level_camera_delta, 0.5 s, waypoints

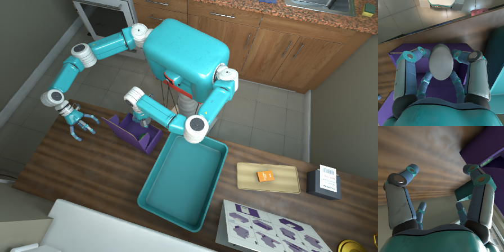R -512 870 371, 45 81 -39, 72 -58 -38, 106, tips 0 -59 123, 59 0 124, 0 60 123, -60 0 123. L -223 868 431, 1 100 0, 97 -1 25, 53, tips 0 33 123, 33 0 123, 0 -34 123, -34 0 123. Base. Camera 991, 1 91 41, 100 -1 0

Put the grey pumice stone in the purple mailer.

R500500500t500500500i500500500m500500500r500500500 L422548472500500501485t500488496i483500495m500517495r517500495 B500500500
